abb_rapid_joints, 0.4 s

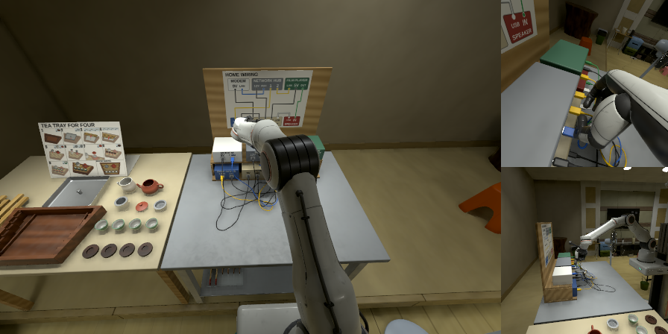R joints -14 44 73 -68 81 112, 786 14 143, 31 -4 -95, -11 -99 0, 9, tips 25 44 155, 25 86 157, 9 62 106, -14 57 93, -30 55 85. Torso joints 520. Base. Head -2 42. Camera 26 154 794, 74 -3 -67, -3 -100 0
MoveAbsJ [-13.9,44.3,72.7,-67.7,81.2,112.4], vmax, fine, tool0;
g_MoveTo 8.5;
Set_thumb [25.5,44.2,155.1];
Set_index [25.4,86.1,156.7];
Set_middle [9.1,62.0,105.6];
Set_ring [-14.1,57.1,93.3];
Set_little [-30.3,55.1,84.6];
Set_torso [520.3];
Set_base [0.0,0.0,0.0];
Set_head [-2.0,41.9];

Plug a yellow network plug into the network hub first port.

MoveAbsJ [-16.5,43.5,72.7,-67.8,82.9,111.9], vmax, fine, tool0;
g_MoveTo 6.4;
Set_thumb [24.4,46.7,155.1];
Set_index [25.1,85.4,156.4];
Set_middle [8.9,62.2,105.9];
Set_ring [-14.2,57.5,93.3];
Set_little [-29.9,55.1,84.3];
Set_base [0.0,-0.1,0.0];
